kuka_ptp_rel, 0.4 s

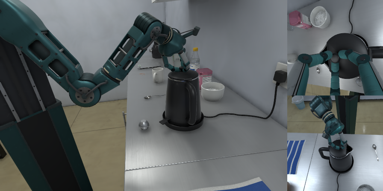R joints -51 22 113 37 -74 144, 322 464 242, 9 49 -87, 11 -87 -48, 17, tips 0 -16 152, 15 9 153, -14 8 152. Torso joints 829. Camera 632 -101 436, -62 65 -43, 76 65 -10

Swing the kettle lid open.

PTP_REL {A1 4.68, A2 -0.65, A3 -0.24, A4 8.78, A5 2.70, A6 2.15}
GRIP(1.9)
